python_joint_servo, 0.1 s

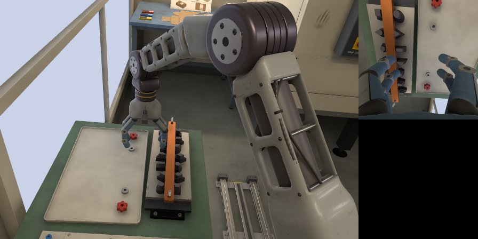R joints 58 37 88 2 59 -63, 616 -505 951, -1 7 -100, 100 7 0, 90, tips 18 -55 147, 18 51 147, -18 51 147, -18 -51 147. Torso joints 385. Base. Camera 577 201 1518, -7 -83 -56, -99 2 10
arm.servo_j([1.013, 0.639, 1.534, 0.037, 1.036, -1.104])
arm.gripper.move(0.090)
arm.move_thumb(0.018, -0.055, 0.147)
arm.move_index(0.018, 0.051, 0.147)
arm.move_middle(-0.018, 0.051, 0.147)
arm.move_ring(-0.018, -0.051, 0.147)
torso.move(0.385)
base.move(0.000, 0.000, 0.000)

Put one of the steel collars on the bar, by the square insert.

arm.servo_j([0.944, 0.589, 1.629, 0.069, 1.021, -1.090])
arm.gripper.move(0.073)
arm.move_thumb(0.018, -0.048, 0.147)
arm.move_index(0.018, 0.039, 0.140)
arm.move_middle(-0.018, 0.040, 0.141)
arm.move_ring(-0.018, -0.040, 0.141)
